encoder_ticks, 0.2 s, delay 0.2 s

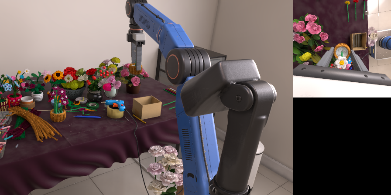R joints 12 23 56 -4 101 95, 987 -241 219, -2 -6 -100, -95 30 0, 64. Camera -94 532 600, 72 -58 -38, -59 -80 9
2183,2311,2686,2003,3201,3126,64

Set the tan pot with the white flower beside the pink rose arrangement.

2260,2327,2723,2000,3140,3053,63
